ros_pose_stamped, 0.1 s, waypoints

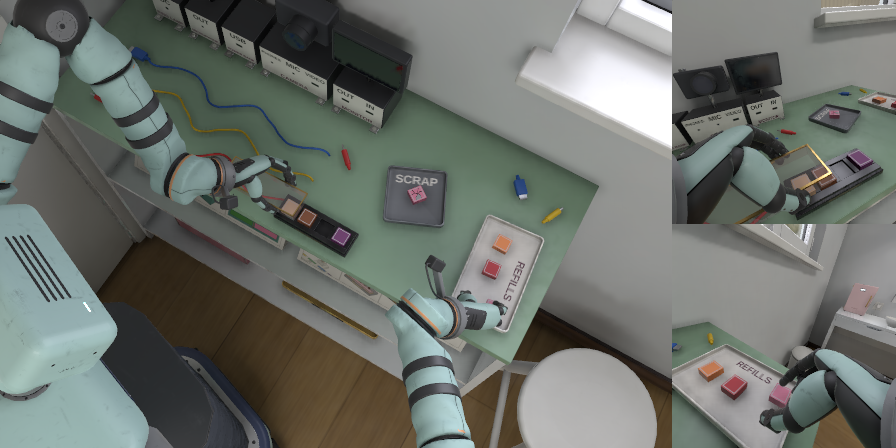R 631 -283 846, 48 25 -84, 47 -89 0, 23, tips 13 15 105, 13 64 106, 6 36 62. L 504 80 864, 17 -56 -81, -96 -29 0, 45, tips 14 -10 104, 18 -67 105, 4 -67 105. Camera 245 -338 1989, 24 26 -93, 74 -67 0
right_pose: {position: {x: 0.6310, y: -0.2825, z: 0.8456}, orientation: {x: -0.931, y: -0.230, z: -0.274, w: 0.066}}
right_gripper: {position: 0.0229}
right_thumb: {thumb_x: 0.0129, thumb_y: 0.0147, thumb_z: 0.1050}
right_index: {index_x: 0.0127, index_y: 0.0639, index_z: 0.1056}
right_middle: {middle_x: 0.0056, middle_y: 0.0364, middle_z: 0.0619}
left_pose: {position: {x: 0.5036, y: 0.0803, z: 0.8639}, orientation: {x: 0.765, y: -0.565, z: 0.249, w: 0.183}}
left_gripper: {position: 0.0446}
left_thumb: {thumb_x: 0.0136, thumb_y: -0.0099, thumb_z: 0.1045}
left_index: {index_x: 0.0176, index_y: -0.0670, index_z: 0.1052}
left_middle: {middle_x: 0.0039, middle_y: -0.0672, middle_z: 0.1054}

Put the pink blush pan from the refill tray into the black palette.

right_pose: {position: {x: 0.6416, y: -0.3022, z: 0.8278}, orientation: {x: -0.936, y: -0.208, z: -0.278, w: 0.064}}
right_gripper: {position: 0.0232}
right_thumb: {thumb_x: 0.0130, thumb_y: 0.0142, thumb_z: 0.1049}
right_index: {index_x: 0.0127, index_y: 0.0641, index_z: 0.1056}
right_middle: {middle_x: 0.0056, middle_y: 0.0364, middle_z: 0.0620}
left_pose: {position: {x: 0.5039, y: 0.0803, z: 0.8644}, orientation: {x: 0.767, y: -0.562, z: 0.252, w: 0.181}}
left_gripper: {position: 0.0298}
left_thumb: {thumb_x: 0.0139, thumb_y: -0.0300, thumb_z: 0.1018}
left_index: {index_x: 0.0177, index_y: -0.0540, index_z: 0.1033}
left_middle: {middle_x: 0.0034, middle_y: -0.0595, middle_z: 0.1042}
